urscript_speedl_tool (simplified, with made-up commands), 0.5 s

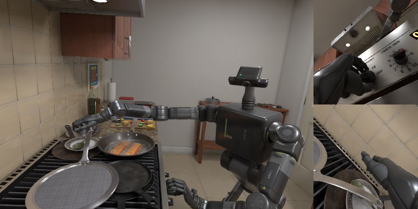R -350 387 910, -41 91 -3, -87 -40 -28, 0, tips 65 95 79, 23 81 105, 5 84 111, -13 79 106, -32 69 91. L 86 616 847, -100 0 -3, 0 100 3, 34, tips 14 -22 125, 21 -72 126, 4 -70 126, -12 -66 122, -28 -66 109. Base. Camera 1417, 1 22 98, 100 -6 0

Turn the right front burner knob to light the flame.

right: speedl(in_tool([0.000, 0.000, 0.000, 0.00, 0.00, 0.00]), a=5)
right: rq_move(255)
right: set_thumb([0.000, 0.000, 0.000])
right: set_index([0.000, 0.000, 0.000])
right: set_middle([0.000, 0.000, 0.000])
right: set_ring([0.000, 0.000, 0.000])
right: set_little([0.000, 0.000, 0.000])
left: speedl(in_tool([0.000, 0.000, 0.000, 0.00, 0.00, 0.00]), a=5)
left: rq_move(214)
left: set_thumb([0.011, -0.077, -0.039])
left: set_index([-0.002, 0.059, -0.018])
left: set_middle([0.002, 0.028, -0.010])
left: set_ring([0.000, 0.000, 0.000])
left: set_little([0.000, 0.003, 0.000])
set_base([0.000, 0.000, 0.000])
